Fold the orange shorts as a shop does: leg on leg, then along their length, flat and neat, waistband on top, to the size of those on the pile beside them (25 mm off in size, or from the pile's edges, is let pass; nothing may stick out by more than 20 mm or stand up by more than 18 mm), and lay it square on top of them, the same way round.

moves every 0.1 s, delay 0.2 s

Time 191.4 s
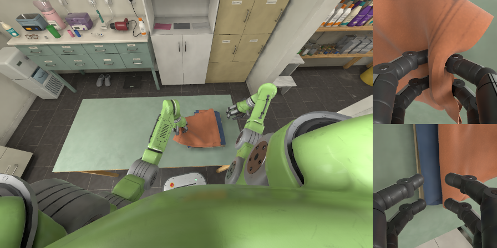C563 R573679356456590498410456497024t518480646i518520646m482520647r482480646e564620289 L489684334517599500401517498001t518509646i518491645m482494645r482512646e456632260 E488563

L476492498
L477493499500500499500
L477493499500500499500
L478493498500500498500
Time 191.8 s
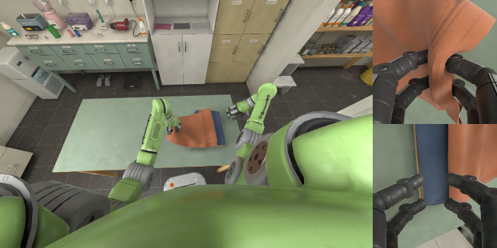C563 R573679356456590498410456497024t518480646i518520646m482520647r482480646e564620289 L481682334519598501402519498001t518509646i518491645m482494645r482512646e453632259 E488563

L478492498
L479493498500500499500
L479493498500500499500
L480494498
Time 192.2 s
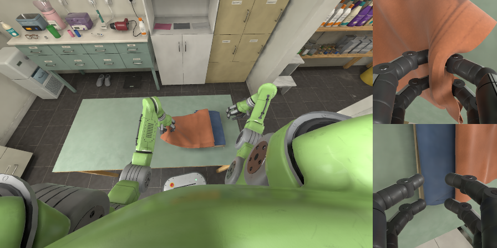C563 R573679356456590498410456497024t518480646i518520646m482520647r482480646e564620289 L472679334521598501402521498001t518509646i518491645m482494645r482512646e451632257 E488563

L481494499500500499500
L483494499
L484495498500500499500
L484494498500500499500
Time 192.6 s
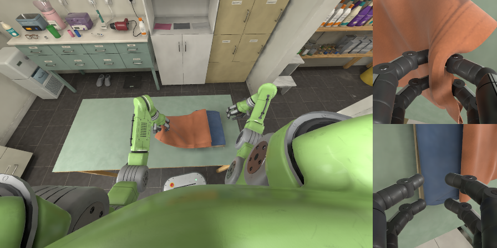C563 R574679356456590498410456497024t518480646i518520646m482520647r482480646e564620289 L463677333523597501403523498002t518509646i518491645m482494645r482512646e448630257 E488563

L485495498
L491497499
hold
hold
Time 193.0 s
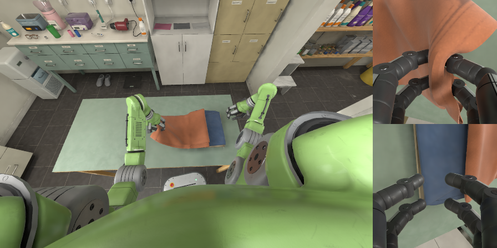C563 R574679356456590498410456497024t518480646i518520646m482520647r482480646e564620289 L458675333524597501403524498002t518509646i518491645m482494645r482512646e447630257 E488563

hold
L499499498500500499500
hold
hold
hold
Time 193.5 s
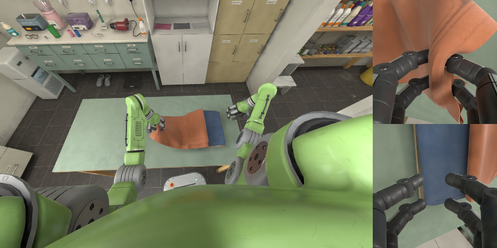C563 R573679356456590498410456497024t518480646i518520646m482520647r482480646e564620289 L458675333524597500403524498002t518509646i518491645m482494645r482512646e447630257 E488563

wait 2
L494498499
L488498499
L485498499
L484498498e497495501
